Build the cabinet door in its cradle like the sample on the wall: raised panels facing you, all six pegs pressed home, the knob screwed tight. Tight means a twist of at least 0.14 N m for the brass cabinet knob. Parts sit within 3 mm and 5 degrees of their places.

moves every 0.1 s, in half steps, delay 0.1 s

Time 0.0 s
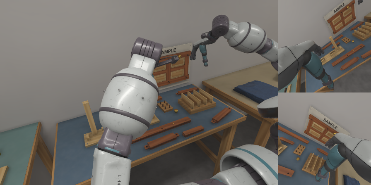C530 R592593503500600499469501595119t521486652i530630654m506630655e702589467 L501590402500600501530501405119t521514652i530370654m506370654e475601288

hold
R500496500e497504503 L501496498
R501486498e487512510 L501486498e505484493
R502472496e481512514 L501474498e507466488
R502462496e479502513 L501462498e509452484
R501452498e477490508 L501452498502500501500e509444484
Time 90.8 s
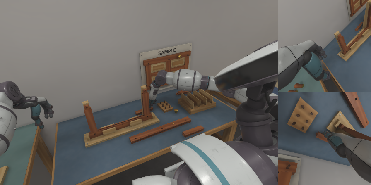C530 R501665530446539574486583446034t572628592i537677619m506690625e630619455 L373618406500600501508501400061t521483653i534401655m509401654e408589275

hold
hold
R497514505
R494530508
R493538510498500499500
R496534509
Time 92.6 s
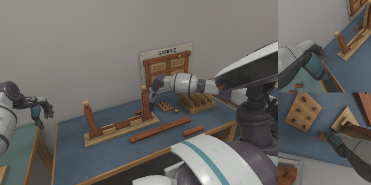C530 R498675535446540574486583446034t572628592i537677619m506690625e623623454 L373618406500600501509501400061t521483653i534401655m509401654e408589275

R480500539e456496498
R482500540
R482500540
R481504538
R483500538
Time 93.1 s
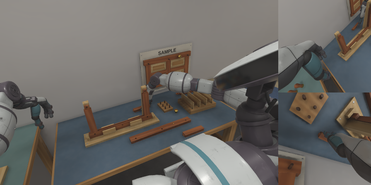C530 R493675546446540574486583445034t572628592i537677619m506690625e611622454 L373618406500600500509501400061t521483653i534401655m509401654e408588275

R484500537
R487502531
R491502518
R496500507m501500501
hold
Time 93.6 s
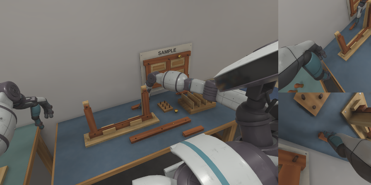C530 R489675554446540574486582445035t572628592i537677619m505690625e600621452 L373618406500600501509501400061t521483653i534401655m509401654e408588275

Rm501499501
hold
hold
Rm501500500
hold
hold
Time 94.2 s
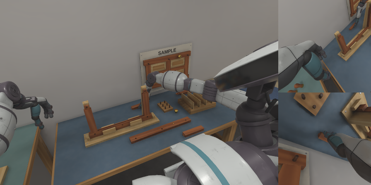C530 R489675554446540574486583446034t572628592i537677619m506690626e599621452 L373618406500600501509501400061t521483653i534401655m509401654e408588275

R500500500
R504490497500500500500m501500500
R505476494
R504460496
R501452498m499500500
R502456501
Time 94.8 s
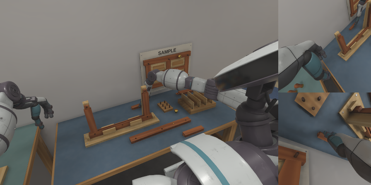C530 R490669553446539574486583446034t572628592i537677619m507689626e602619453 L373618406500600501509501400061t521483653i534401655m509401654e408588275

R500470500e506480505
R500484500
hold
hold
hold
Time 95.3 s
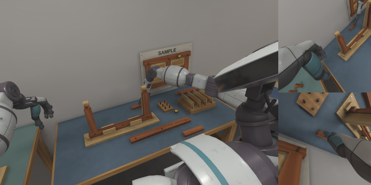C530 R490664553446540574486583446034t572628592i537677619m506689626e603615454 L373618406500600501509501400061t521483653i534401655m509401654e408589275

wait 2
Rt504498501i500498502
Rt522477514i500490512m501492508
Rt526443536i498472525m502478518
Rt500410553i497461529m503461524
Rt447393548i498471519m502452519
Rt431414526i499481510m501465510
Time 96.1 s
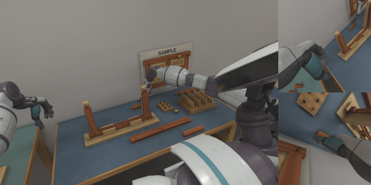C530 R490664553446540574486583446063t597575627i535651644m508666645e603615454 L373618406500600501509501400061t521483653i534401655m509401654e408589275

Ri499490504
Rt478477496
Rt488492497
R511496492501500503500t492504500i500498500m500496500
R530490475506500505500t495510501i500496500m500492500
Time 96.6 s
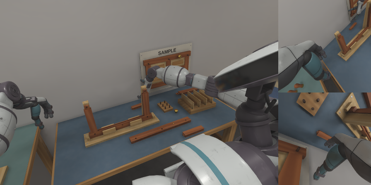C530 R490664553446540574486583446119t527487652i533627654m509631655e603615454 L373618406500600501509501400061t521483653i534401655m509401654e408589275

R555482454513502511500t498511501i500494500m500490500
R573474436516502513500t499511500i501494499m500490500
R585470424516504517500t500510500m500490500e657510494
R593472417513508518500t500511500i500495499m500489500
R597474414505514521500t500511500i500493499m500489500
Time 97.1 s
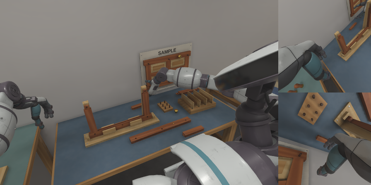C530 R504658541445527579477586455092t521504653i534616655m509617655e633619455 L373618406500600501508501400061t521483653i534401655m509401654e408589275

R600478416497522523500t500511500i500491500m500489500
R602480421487532525500t500508500i500490500m500489500
R599486427478540527500t500502500i500489500m500495500
R596488434470544528500t500501500i500496500m500495500
R593492439469546527500t500501500i500496500
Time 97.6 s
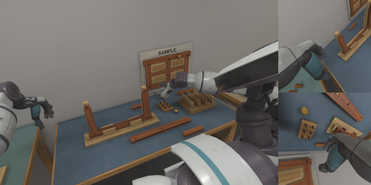C530 R530653520461522589451577459064t521517653i534602655m509600655e666623446 L373618406500600501508501400061t521483653i534401655m509401654e408589275

R591492443467546526500
R589494444467546526500t501512498i499492499m500494498e568500462
R589492446466546528500t500500499i500499500m500499500e569492461
R591492447466546528500t500498500m500502500
R591492452467546526500m500503501
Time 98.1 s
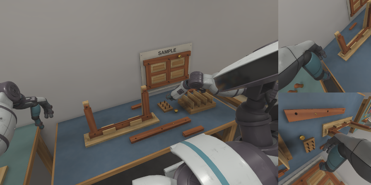C530 R555652504490543590420551467051t522524652i533595654m509595654e685625436 L373618406500600501508501400061t521483653i534401655m509401654e408589275

R589494464467548526500
R584494488467548526500
R578494519469548527500
R572496554471548526500
R562496587473548527500e505492498
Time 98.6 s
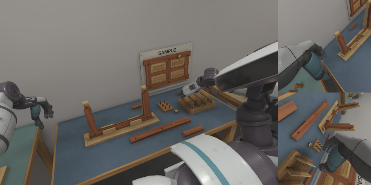C530 R578651498512567573403523494059t522518653i534598655m509598655e700622426 L373618405500600501508501400061t521483653i534401655m509401654e408589275

R553498614477548524500e487498513
R545498628479546523500
R540498634483542521500
R538500633483542521500
R538500633485542521500
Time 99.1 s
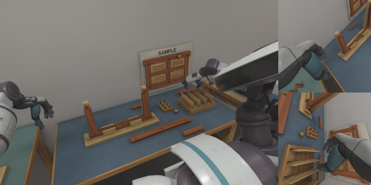C530 R592651525521584549405505532059t522518653i534598655m509598655e696622429 L373618406500600501509501400061t521483653i534401655m509401654e408589275

R540498634485542521500
R540500634486542520500
R540498634484542519500e417490550
R535506632484542519500e407482552
R526516623486544520500
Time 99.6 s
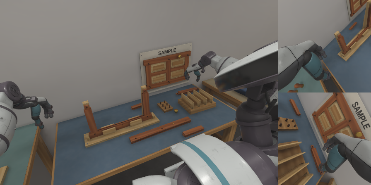C530 R602651559518595526424497565059t522518653i534598655m509598655e677624441 L373618406500600500509501400061t521483653i534401655m509401654e408589275

R507538606486544520500
R478570579486544520500
R455596549487542518500
R447604525488534514500
R453594512493524510500
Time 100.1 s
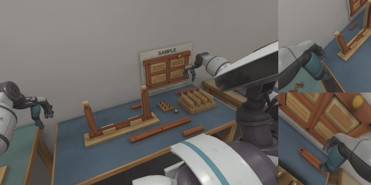C530 R601664582505600505455498589059t522518653i534598655m509598655e649622451 L373618406500600500509500400061t521483653i534401655m509401654e408589275

R467584504496516507500
R479572501498510504500
R491556500
R493538501
R497520501
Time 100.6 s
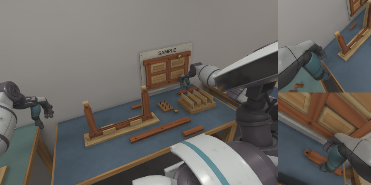C530 R593684583499600499468501595059t522518653i534598655m509598655e638628452 L373618406500600501509501400061t521483653i534401655m509401654e408589275

hold
hold
hold
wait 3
R499516497
R499530497e502506496
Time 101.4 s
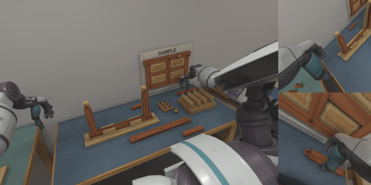C530 R593687584499600500468500595059t522518653i534598655m509598655e637629452 L373618406500600501509501400061t521483653i534401655m509401654e408589275

R499538497e500508496
R500532500502502501500e497510496
R500528500e493512496
R500522500
R500514500
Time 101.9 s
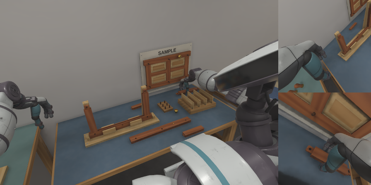C530 R593695583499600500469500595059t522518653i534598655m509598655e636631451 L373618406500600501509501400061t521483653i534401655m509401654e408588275

hold
hold
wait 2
Rt500504500i500496500m500496500
Rt500506500i500495500m500495500
Ri500495500m500495500
